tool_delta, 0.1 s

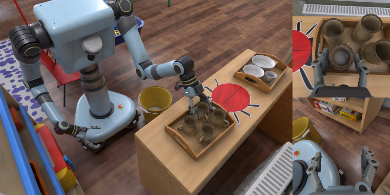R -319 1031 573, 75 66 7, -9 20 -98, 104. L 239 661 489, 40 78 -48, -78 1 -63, 71. Camera 1416, -1 75 66, 100 1 0

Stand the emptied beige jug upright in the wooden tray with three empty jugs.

R500500500 L506500480
